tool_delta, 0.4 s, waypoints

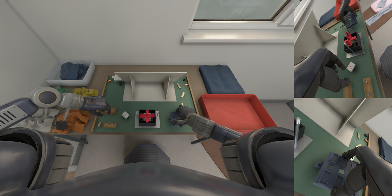R 208 600 226, 0 100 0, 0 0 100, 91, tips 14 -6 124, 24 101 126, 6 100 126, -10 40 60, -21 39 54. L -221 478 200, 0 100 0, -93 0 -36, 11, tips 15 -28 124, 15 -65 126, 7 -43 74, -10 -40 66, -21 -39 59. Base. Head 0 58. Camera 1473, 0 85 53, 100 0 0

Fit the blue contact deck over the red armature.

R571519409500500500485t503534501i499487503m500487500r500501497l500501498 L470585583500500534499t500499500i500500500m500500499r500500500l500500500 B500500500
